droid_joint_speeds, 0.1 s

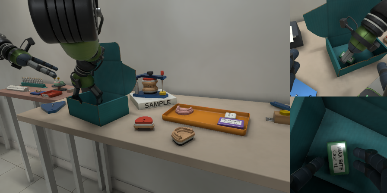R joints -19 -2 85 36 -62 94, 471 -37 42, 22 -3 -97, -1 -100 3, 48, tips 0 -33 145, 12 32 147, -12 32 146. L joints 10 -9 101 63 -111 16, 441 88 189, 46 -68 -57, -83 -56 0, 126, tips 0 75 145, 12 -74 147, -12 -74 147. Torso joints 827. Base. Camera -229 -404 287, 94 17 -29, 16 -99 -6

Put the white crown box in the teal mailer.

[0.10, -0.31, 0.91, -0.20, -0.50, 0.33, 0.62, 0.000, 0.000, 0.000, 0.000, 0.000, 0.000, 0.000, 0.000, 0.000, 0.00, 0.00, 0.00, 0.00, 0.00, 0.00, 0.00, 0.000, 0.000, 0.000, 0.000, 0.000, 0.000, 0.000, 0.000, 0.000, 0.000, 0.000, 0.000, 0.00]
